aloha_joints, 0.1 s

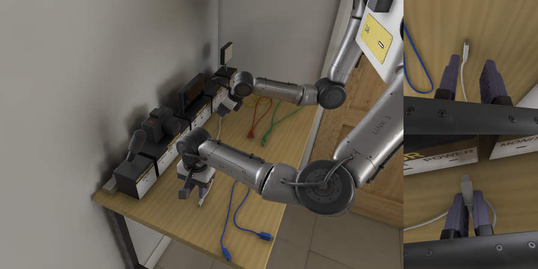R joints 6 -9 -6 94 -20 -74 22, 516 -164 829, 48 -15 -87, -29 -96 0, 11. L joints 37 36 -50 80 50 -86 104, 537 290 851, 0 0 -100, 96 -29 0, 30. Torso joints 532. Base. Camera 413 824 1493, 15 -77 -62, -98 -17 -2
[0.648, 0.628, -0.868, 1.402, 0.873, -1.498, 1.809, 0.32, 0.105, -0.158, -0.102, 1.649, -0.346, -1.286, 0.391, 0.12, 0.532, 0.000, 0.000, 0.000]

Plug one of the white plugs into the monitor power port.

[0.647, 0.628, -0.868, 1.403, 0.874, -1.498, 1.810, 0.32, 0.135, -0.165, -0.103, 1.591, -0.351, -1.260, 0.406, 0.00, 0.532, 0.000, 0.000, 0.000]
